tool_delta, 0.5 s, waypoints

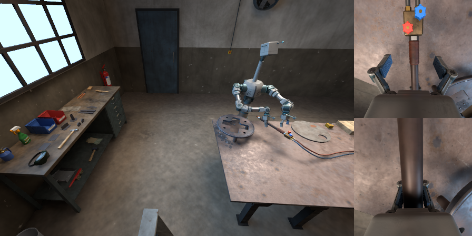R 1150 1212 1456, 9 91 -41, -86 -13 -49, 11. L 1244 1085 1311, 13 95 -28, -90 0 -43, 96. Base. Camera 1333, 0 60 80, 100 0 0

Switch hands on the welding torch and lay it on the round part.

R485578437510516479489 L548428425491510525500 B500500500
